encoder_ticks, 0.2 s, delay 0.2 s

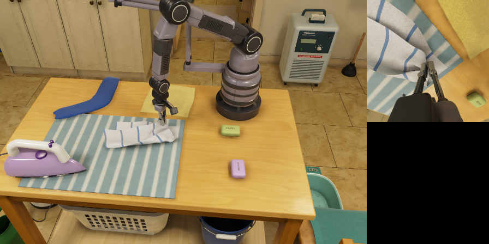R joints 58 54 118 -11 11 74, 191 -316 55, -6 2 -100, -86 50 6, 2. Camera 1193 -132 985, -73 -7 -68, -9 100 0
2704,2663,3388,1919,2174,2885,2

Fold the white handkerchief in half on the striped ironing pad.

2681,2685,3427,1981,2094,2984,5
